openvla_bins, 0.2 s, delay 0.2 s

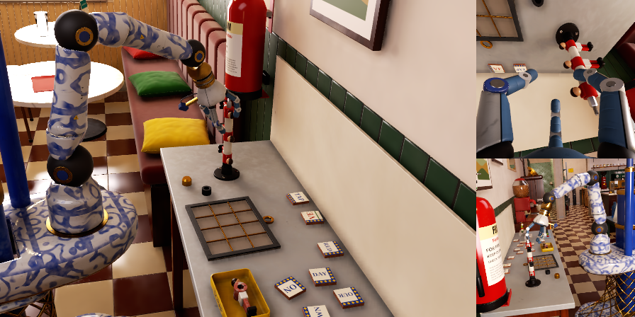R -44 -116 1517, 32 67 67, 8 -72 68, 66, tips 0 -41 146, 35 20 147, -35 20 147. Base. Camera 841, 4 -88 -46

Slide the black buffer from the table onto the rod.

118 160 138 115 110 130 119 128 128 128 128 128 128 128 128 128 128 128 128
